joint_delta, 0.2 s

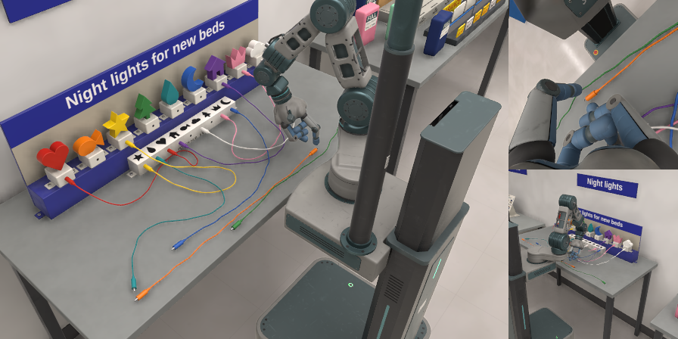R joints 58 -74 17 133 6 60 8, 306 -117 53, -46 -18 -87, 88 1 -47, 18, tips 0 -39 157, -16 0 127, 0 -2 144, 22 0 96. Torso joints 575. Base. Camera -391 924 1056, 49 -56 -67, -75 -66 0

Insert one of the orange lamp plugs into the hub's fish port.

R500503501502491498510485t500500500i499500500m500492493r501500502 B500500500
